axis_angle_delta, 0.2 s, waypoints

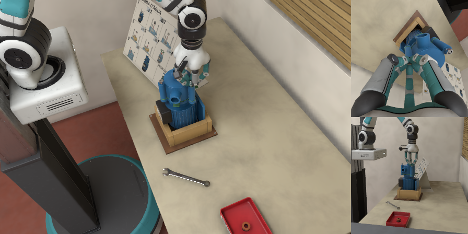R 478 -143 282, -4 6 -100, 17 98 5, 10, tips 0 -13 147, 12 -4 147, 8 11 147, -7 10 147, -12 -4 146. Base. Camera 230 -786 973, 17 60 -78, 93 -37 -8

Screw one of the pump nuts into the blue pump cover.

position: 0.0 0.0 0.0; rotation: 0.03 -0.06 1.00 26.0; gripper: 0.9; thumb: 0.0 0.1 0.0; index: -0.1 0.0 -0.1; middle: -0.1 -0.1 -0.1; ring: 0.0 0.0 0.0; little: 0.1 0.0 0.0
base: 0.0 0.0 0.0
